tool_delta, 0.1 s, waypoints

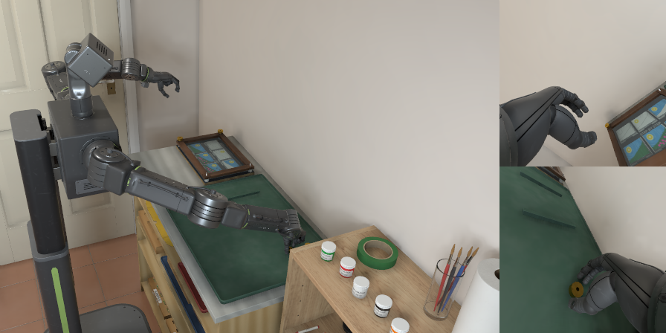R 200 1134 1337, 0 100 0, 40 0 92, 34, tips 13 16 105, 20 62 105, 5 62 105, -8 34 55, -18 32 50. L -271 841 1926, 36 91 22, -78 42 -46, 33, tips 13 -16 104, 20 -62 106, 5 -62 105, -8 -34 56, -18 -33 50. Base. Camera 2000, 3 52 85, 100 -6 0

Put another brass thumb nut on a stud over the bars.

R500500508500500501499t500500500m500499500r500501499l500500499 L499501500499501501499t500500500i500500500m500500500r500500500l500500500 B500500500
